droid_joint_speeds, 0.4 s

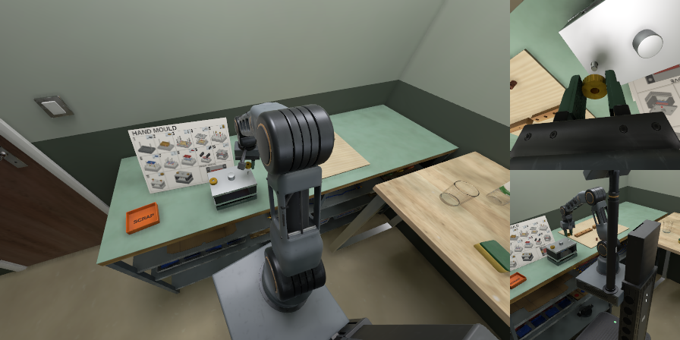R joints 11 15 110 0 55 -165, 466 -80 176, 0 0 -100, 45 89 0, 29. Torso joints 529. Base. Head -28 48. Camera 10 129 696, 59 -31 -74, -47 -88 0

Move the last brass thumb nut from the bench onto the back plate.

[0.00, 0.09, 0.07, 0.00, -0.16, 0.00, 0.79, 0.000, 0.000, 0.000, 0.000, 0.00, 0.00]
